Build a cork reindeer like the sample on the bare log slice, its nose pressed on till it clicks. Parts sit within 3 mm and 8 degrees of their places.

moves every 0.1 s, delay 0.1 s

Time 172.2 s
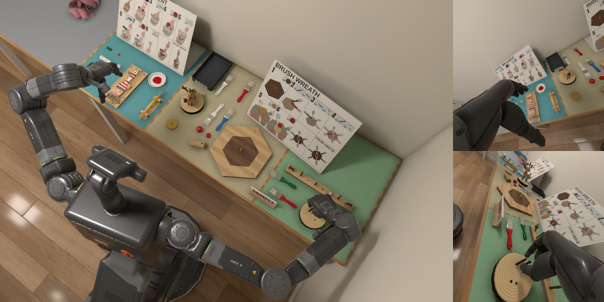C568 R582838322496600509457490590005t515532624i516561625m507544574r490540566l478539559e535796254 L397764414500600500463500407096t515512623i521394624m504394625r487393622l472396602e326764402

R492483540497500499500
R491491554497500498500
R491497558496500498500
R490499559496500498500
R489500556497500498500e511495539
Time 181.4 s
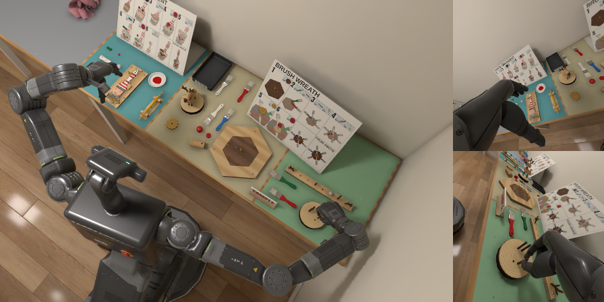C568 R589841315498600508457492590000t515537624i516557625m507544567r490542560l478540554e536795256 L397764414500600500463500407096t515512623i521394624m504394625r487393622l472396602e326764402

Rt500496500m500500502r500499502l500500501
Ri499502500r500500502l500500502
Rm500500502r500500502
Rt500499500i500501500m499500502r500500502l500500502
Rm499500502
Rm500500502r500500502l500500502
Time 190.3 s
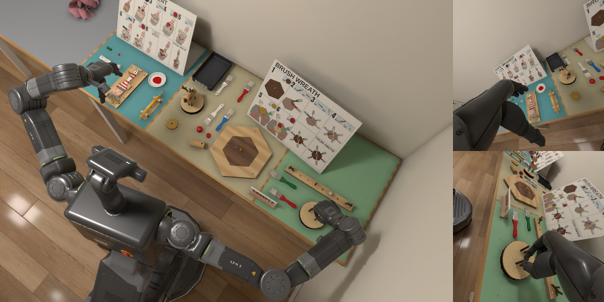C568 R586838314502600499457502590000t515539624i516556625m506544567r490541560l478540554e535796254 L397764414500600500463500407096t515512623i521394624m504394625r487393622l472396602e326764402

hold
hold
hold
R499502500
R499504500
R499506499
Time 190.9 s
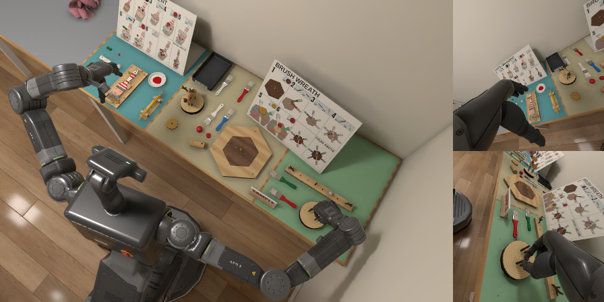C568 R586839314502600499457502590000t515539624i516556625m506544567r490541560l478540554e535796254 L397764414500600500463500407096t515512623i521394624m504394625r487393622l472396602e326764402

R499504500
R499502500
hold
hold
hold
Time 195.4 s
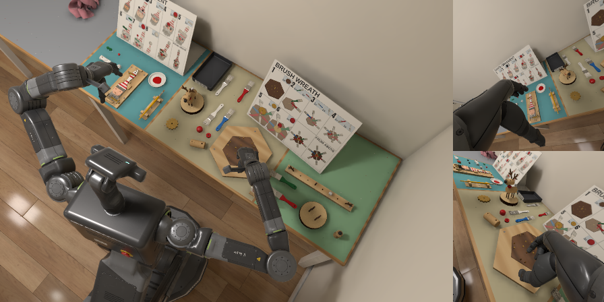C568 R510833367478598501499499600025t515519624i515575625m506544574r490540566l479539559e541794269 L397764414500600500463500407096t515512623i521394624m504394625r487393622l472396602e326764402

R454499531500508504500e507495553
R453498531500508504500e504494556
R453499531500508504500
R454499531500508504500
R456504529500508504500
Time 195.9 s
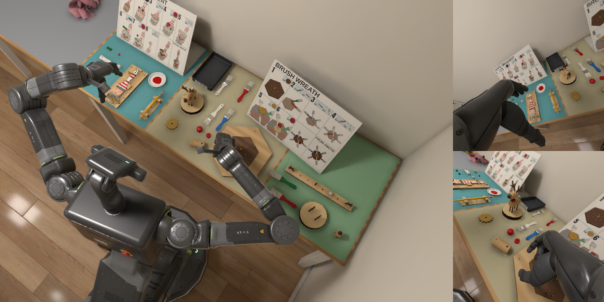C568 R487833384472596504512499599025t515519624i515575625m506544574r490540566l479539559e544792296 L397764414500600500463500407096t515512623i521394624m504394625r487393622l472396602e326764402

R460511526501507504500
R470518519501505503500
R484521510500503502500e493509521
R495517503e498506507
hold
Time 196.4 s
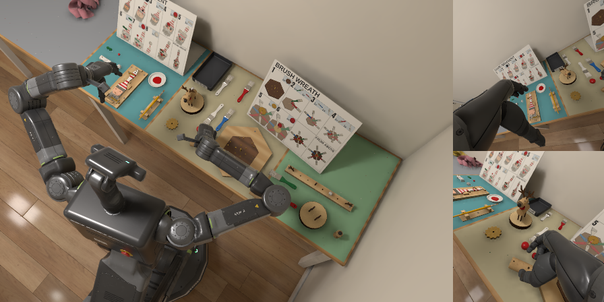C568 R467839397467594507523501597025t515519624i515575625m506544574r490540566l479539559e539795319 L397765414500600500463500407096t515512623i521394624m504394625r487393622l472396602e326764402

hold
hold
hold
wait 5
R500500499
hold
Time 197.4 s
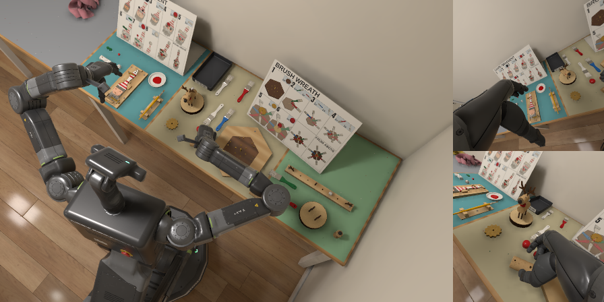C568 R467842397467594507524501597025t515519624i515575625m506544574r490540566l479539559e539796319 L397764414500600500463500407096t515512623i521394624m504394625r487393622l472396602e326764402

hold
R500499499
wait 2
R500505499
R500512499501501500500
R500518499
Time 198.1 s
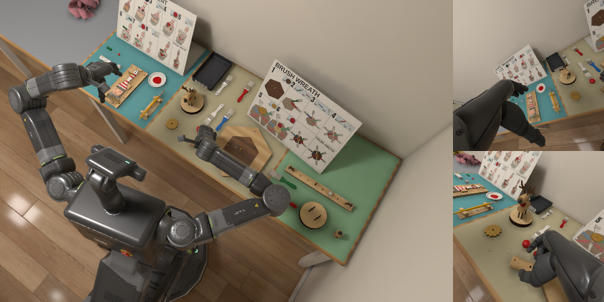C568 R467842397467594507524501597025t515519624i515575625m506544574r490540566l479539559e539796319 L397764414500600500463500407096t515512623i521394624m504394625r487393622l472396602e326764402

R500519499
R500517499
R499513499
R499507499
hold
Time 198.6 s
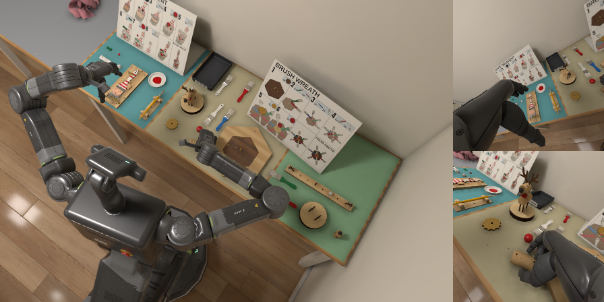C568 R467852397467594508524500597025t515519624i515575625m506544574r490540566l479539559e539802319 L397764414500600500463500407096t515512623i521394624m504394625r487393622l472396602e326764402

hold
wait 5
Rt500505500i500495500
hold
Ri500495500
Rt500504500i500495500
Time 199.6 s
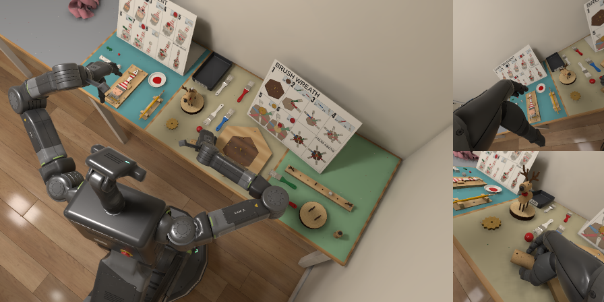C568 R467852397467594508524500597019t515523624i515571626m506544574r490540566l479539559e539802319 L397764414500600500463500407096t515512623i521394624m504394625r487393622l472396602e326764402

Ri500495500
Rt500501500i500499500
Rt501503500i501495499
Rt501507498i501491497m500500497r500500498l500500498
Rt501511497i501488497r500500497
Rm500500497r500500497l501500497
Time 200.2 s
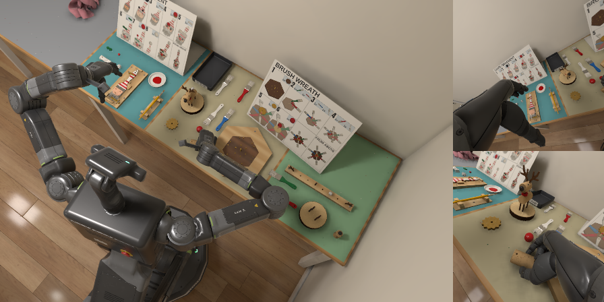C568 R467852397467594508524500597016t515525625i515568626m507544574r490540566l479539559e539802319 L397764414500600500463500407096t515512623i521394624m504394625r487393622l472396602e326764402

Rt501512498m500500497r500500497
Rm500500497r500500497l501501498
Rm500500497r500500497l500500498
hold
Rm500500497r500501497l500500498
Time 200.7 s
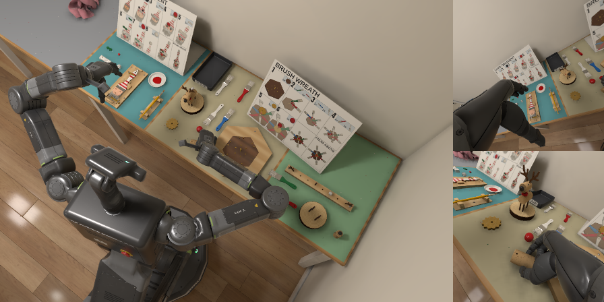C568 R467852397467594508524500597015t515526624i515567625m507544568r490540560l479540555e539802319 L397764414500600500463500407096t515512623i521394624m504394625r487393622l472396602e326764402

R500498499
R500490499m500500497r500501498l500501498
R500480499
R500472499t500511497i502489497m500501498r500501498l500501498e501483500
R500469499
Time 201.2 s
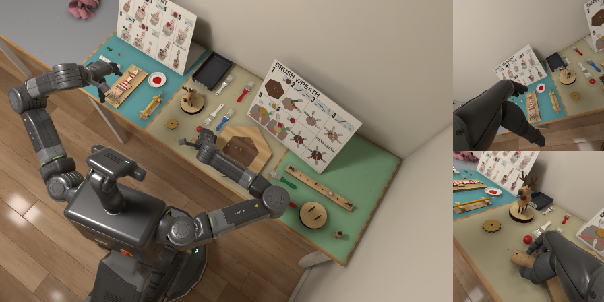C568 R467849397467594508525500597015t515526624i515567625m507544564r490541558l478540552e539800319 L397764414500600500463500407096t515512623i521394624m504394625r487393622l472396602e326764402

R504467497
R510468492500502500500r499502499l500501500
R522474484500504500500
R534482476500506500500
R543489471500508501500
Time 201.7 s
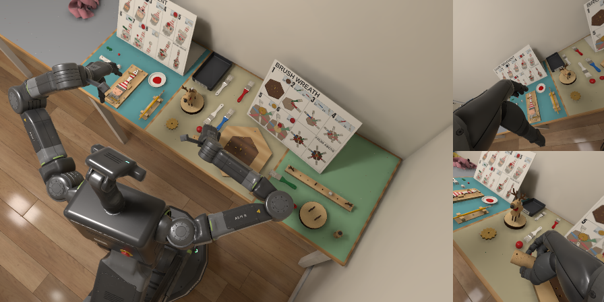C568 R473833393467594510528500596015t514525624i515567625m507545563r490543556l478542551e541793314 L397764414500600500463500407096t515512623i521394624m504394625r487393622l472396602e326764402

R546495468500509501500
R547497467500509500500
R547497468500509500500
R547497468500509500500
R547497468500509500500
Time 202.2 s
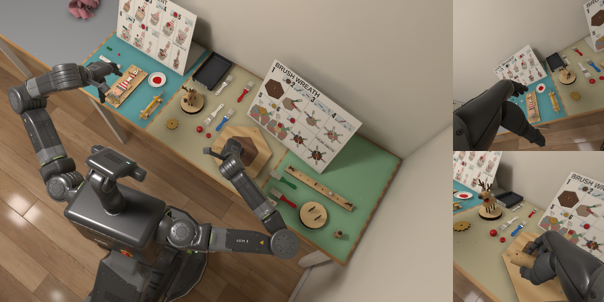C568 R497831377468594516543500590015t514525624i515567625m507545563r489543556l478542551e544794283 L397764414500600500463500407096t515512623i521394624m504394625r487393622l472396602e326764402

R546497468500509500500
R547498468500509500500
R547497468500509500500e481504453
R546497468500509500500e479505458
R546497469500509500500e480507464
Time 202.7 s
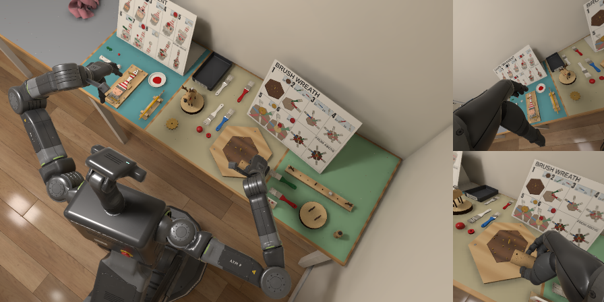C568 R521830361471593521557499582015t514525624i515567625m507545563r489543556l478542551e535795255 L397764414500600500463500407096t515512623i521394624m504394625r487393622l472396602e326764402

R547498468500509500500
R547496468500509500500
R546497468500509500500
R547497468500509500500
R547497469500509500500e488505486
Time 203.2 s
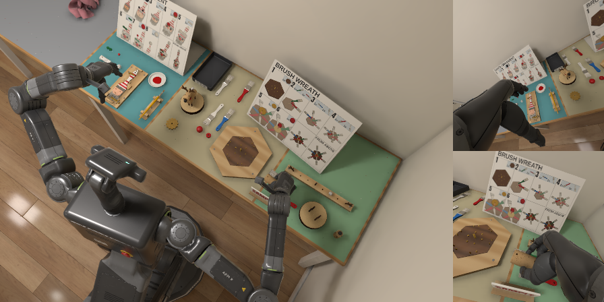C568 R543829347474593525568499573015t514525624i515567625m507545563r489543556l478542551e525797240 L397764414500600500463500407096t515512623i521394624m504394625r487393622l472396602e326764402

R546497469500509500500t502511498i501490498e490506489
R546497469500509500500e493504493
R546498468500509500500e494501494
R546496469500509500500e497501497
R545497469500509500500e499501499
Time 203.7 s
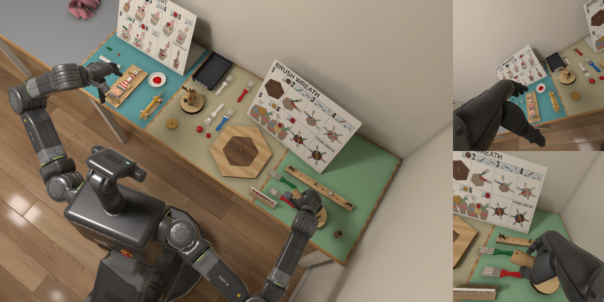C568 R570828329478593530579500561015t515526624i515568625m507545563r489543556l478542551e521798234 L397764414500600500463500407096t515512623i521394624m504394625r487393622l472396602e326764402

R541498472500508500500e502501502
R530504480500506500500
R517510489500504500500
R506509496
R501503499
